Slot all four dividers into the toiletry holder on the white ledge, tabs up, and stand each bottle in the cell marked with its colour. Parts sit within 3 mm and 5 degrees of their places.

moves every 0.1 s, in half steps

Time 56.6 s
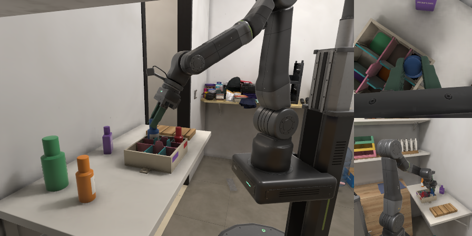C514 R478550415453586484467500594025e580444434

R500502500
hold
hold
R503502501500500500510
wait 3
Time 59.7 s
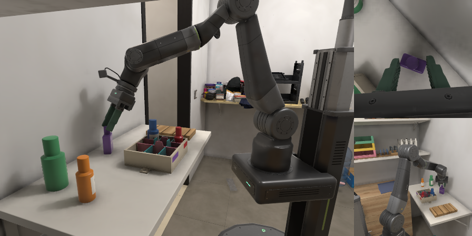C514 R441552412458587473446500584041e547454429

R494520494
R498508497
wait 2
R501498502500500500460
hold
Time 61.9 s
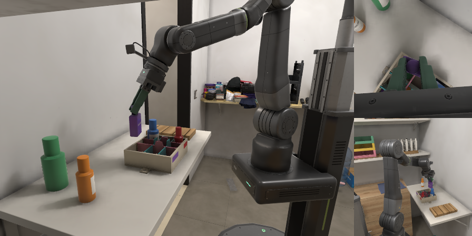C514 R470534396452587485469499595019e578445430

R593494455497526499500
R585504458497526499500
R575510462500524500500
R553516474500516500500
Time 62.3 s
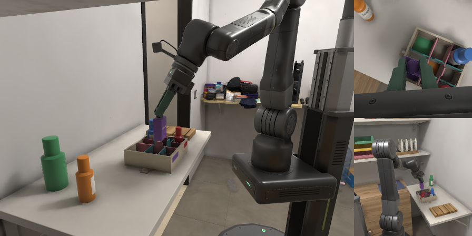C514 R488534387450586494487499599019e588444434

R530516487499508498500
R512510497
R503504498
R500500500
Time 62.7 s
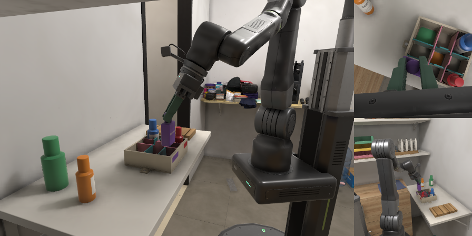C514 R492537385450587496491500600019e588444434

hold
hold
hold
R498510501499498503500
R498522501
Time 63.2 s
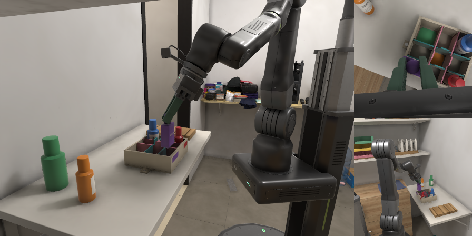C514 R492538385450586495490500599019e588444433

R500534500
R500542500
R501546502
R501544502
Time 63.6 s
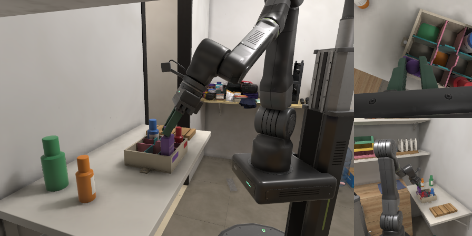C514 R492547385450586495490500599019e584444430

R501536502
R501526502
R501514502
R501508502
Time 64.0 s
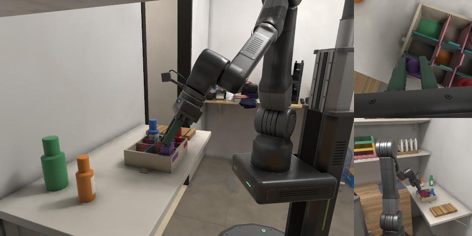C514 R492552385450586495490500599019e581445427

hold
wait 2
R500500500500500500510
hold
hold
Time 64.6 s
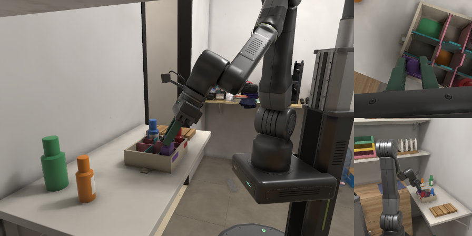C514 R492553385450586495490500599021e581445427

hold
R501492502
R501478502
R496460498
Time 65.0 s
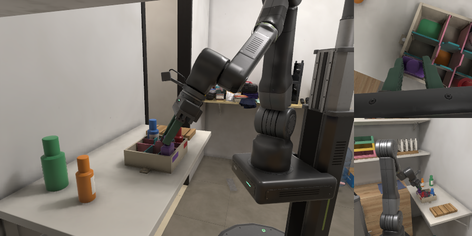C514 R492551385450586495490500599029e582445428

R489446491500498500500
R472444473500494500514
R451452451500488500500
R434466433500484500500
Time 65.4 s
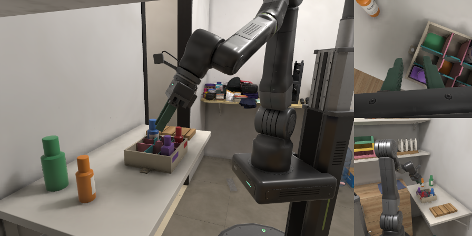C514 R485540379450586492485500599041e582445427

R425478427500480500500
R421490425498478501500
R420500423499476503500
R422508427499478503500
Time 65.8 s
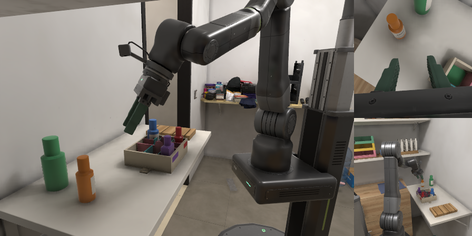C514 R468537362451586484469500595043e568449416

R427516433498480501500
R442520450498486501500
R463520470498492501500
R482512488
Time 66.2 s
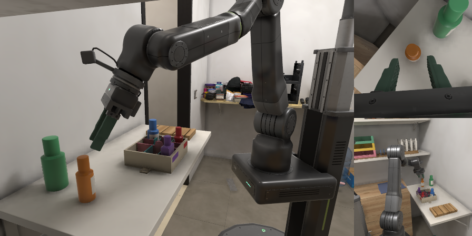C514 R456541351453586479459500591043e556455406

R496504498
R501498502
hold
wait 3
R502496503
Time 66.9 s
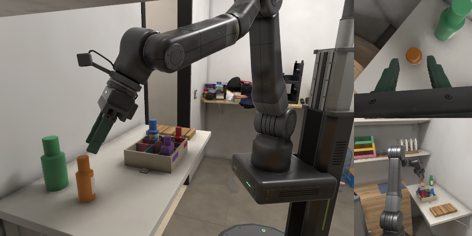C514 R455543350453586478459500591043e555456406

hold
hold
R504498502
hold
R501500502
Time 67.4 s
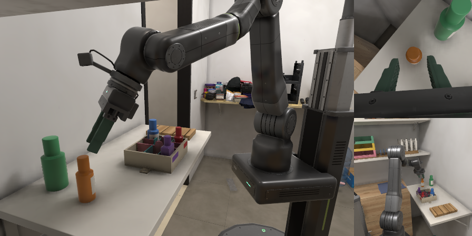C514 R455542350453586478459500591043e556456406

R494512499
R488524496
R481534493
R481536493
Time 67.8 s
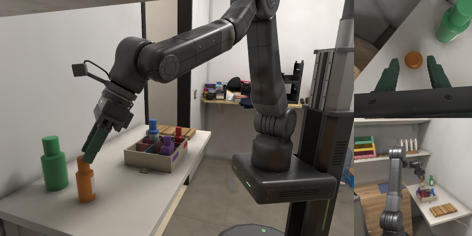C514 R451548349453586479459500591043e552458403

R485530496
R491520497
R496508498
hold
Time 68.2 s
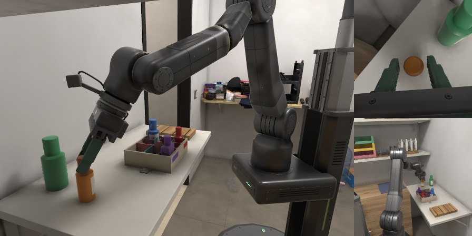C514 R449552348453586479459500591043e549461401

hold
R502498503500500500460
R502498503500500500460
R502498503500500500460
hold
R501498502500500500467
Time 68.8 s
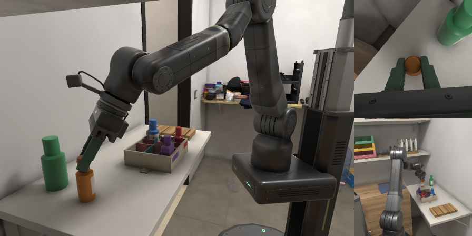C514 R449552348453586479459500591023e549461401

hold
R501496502
R504486502
R504472502
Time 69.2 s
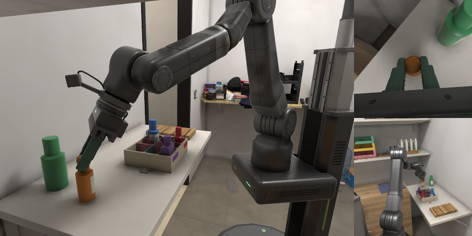C514 R449552348453586479459500591022e549460401

R507456507
R511446517
R526442538
R541448557500502500500
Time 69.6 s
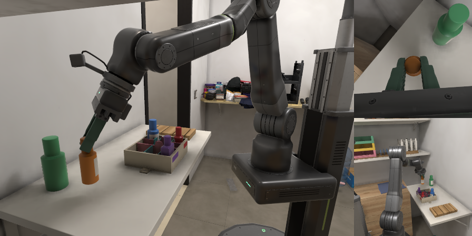C514 R452542352453586479459500591022e554456406

R549456570
R554466577500504500500
R557474582
R560478583500504500500
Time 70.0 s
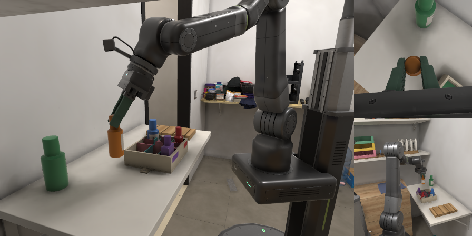C514 R462535366453586479461500592022e567449419

R560482583502504499500
R560488583502504499500
R558494584500504500500
R557498582500504500500
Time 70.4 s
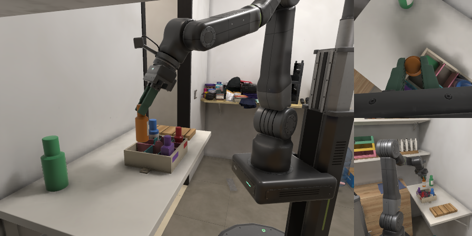C514 R476531386452586481463500593022e582444431

R554504574502504499500
R546510565502504499500
R532514544
R517516525
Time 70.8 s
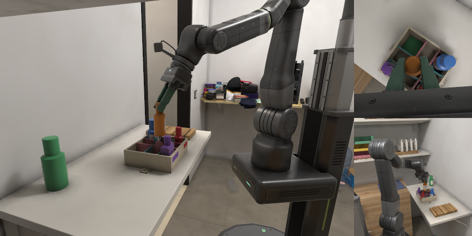C514 R486533399452586482466500594022e593444438

R506510508
hold
hold
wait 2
R500500500
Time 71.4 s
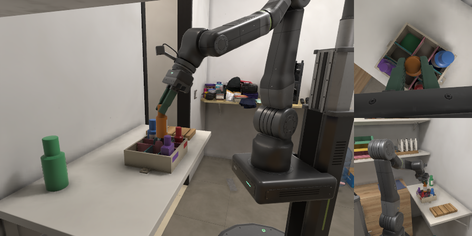C514 R487535400452586482466500594022e593444438

R499500498
hold
hold
hold
R501510502
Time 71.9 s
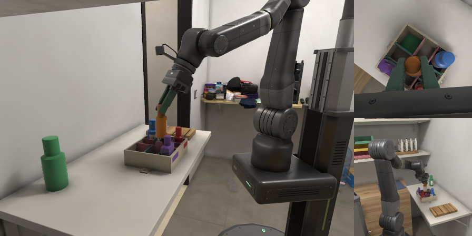C514 R487535400452586482466500594022e593444438

R501524502
R501536502
R501542502
R500546500
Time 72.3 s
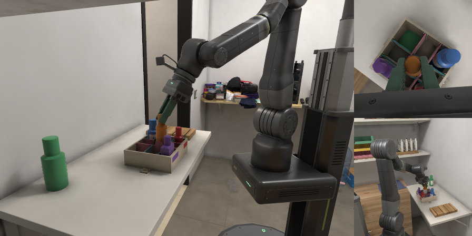C514 R487543400452586482466500594022e589444436

R500544500
R500534500
R501526502
R501516502
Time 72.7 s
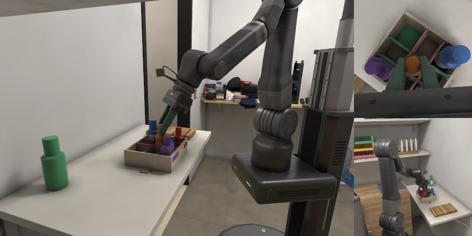C514 R487550400452586482466500594022e585444433

R501510502
hold
hold
R500500500500500500510
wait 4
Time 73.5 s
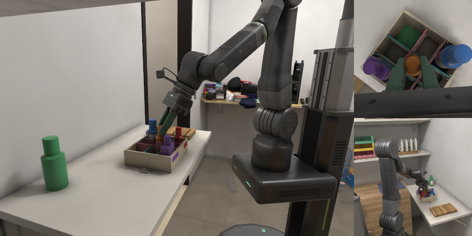C514 R487551400452586482466500594022e584444433

hold
hold
hold
R503498501
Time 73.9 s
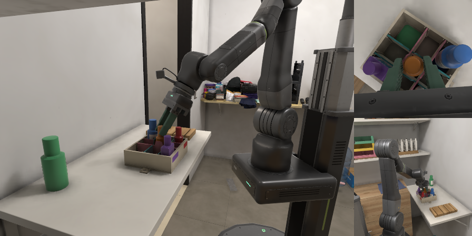C514 R487551400452586482466500594032e584444433

R503488501
R500476500
R493466497
R486462490500500500520
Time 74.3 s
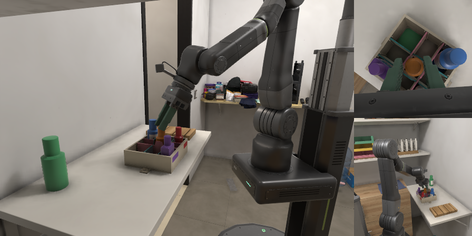C514 R486546400452586482466500594032e586444434

R464460476
R445462460498498501500
R430468448498496501500
R423474446499496503500
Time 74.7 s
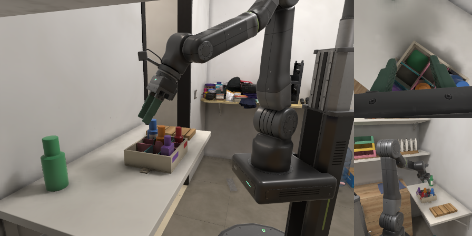C514 R473538391452585481464500593052e580445431

R419478443499496503500
R419482443499494503500
R419486443
R419488443498496501500
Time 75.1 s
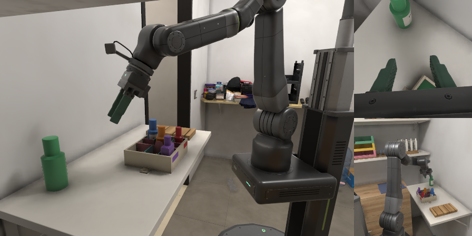C514 R455535378451585480461500592052e565449422

R419490443498494501500
R420494445499494503500
R426500451
R437506456498498504500
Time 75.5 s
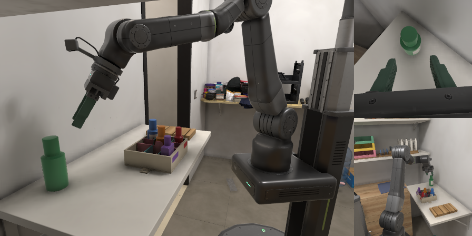C514 R440534368452585478458500591052e550456412

R456508470
R476508485498498501500
R491504497
R498500501
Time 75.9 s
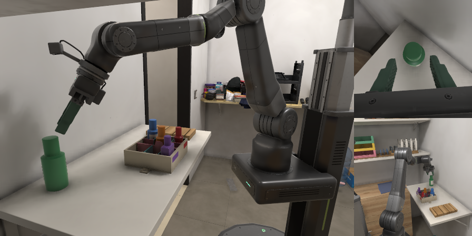C514 R433536363451584476457500590052e544460409

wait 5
R504496502
hold
R502498503
hold
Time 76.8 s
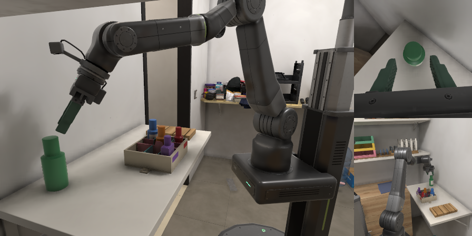C514 R433536363451584476457500590052e545460409

R501502502
R493514497
R484528494
R476540489
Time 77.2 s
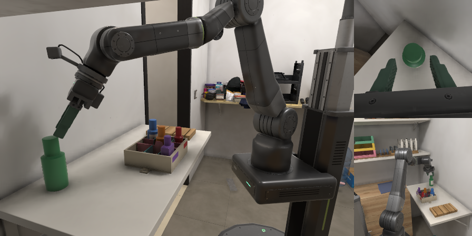C514 R432539363451584476457500590052e542462407

R476542489
R480534492
R487524494
R494510499
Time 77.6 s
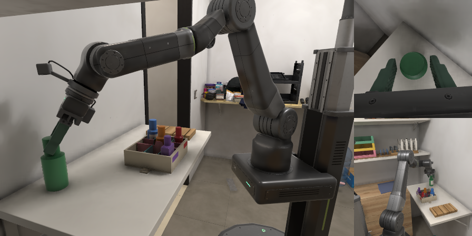C514 R426548360451584476457500590052e537466404

hold
hold
R501498502500500500460
R501498502500500500460
R501498502500500500460
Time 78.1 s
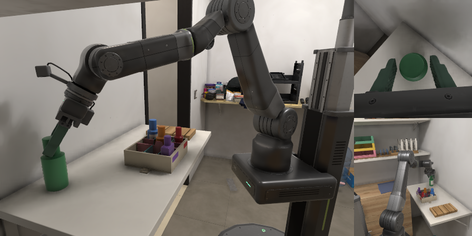C514 R426548360451584477457500590052e536467404

hold
hold
R503498501500500500465
R503496501
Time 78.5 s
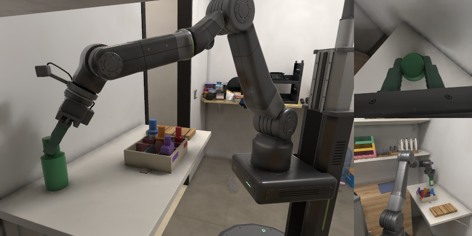C514 R426548360451584477457500590031e536467404

R501486502
R502472503
R510460508
R519454514
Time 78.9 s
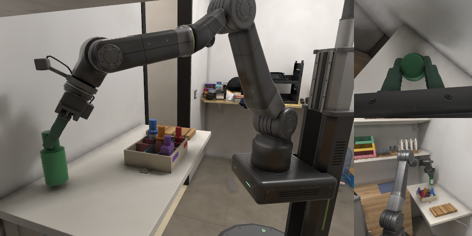C514 R426545360451584477457500590031e538465405

R539452529501502502500
R562452545
R575456555498504501500
R579464558
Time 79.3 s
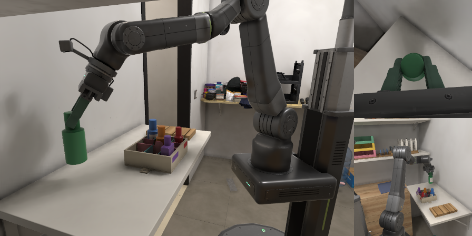C514 R438534369450584477459500591031e550456413

R580472559500504500500
R582476561502506499500
R583480563
R582484561500504500500
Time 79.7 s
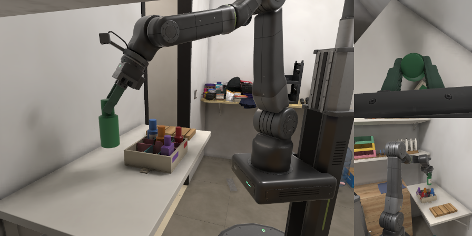C514 R456529381450584479461500592031e567448423

R577492557500504500500
R567500549500504500500
R547510534
R527514518
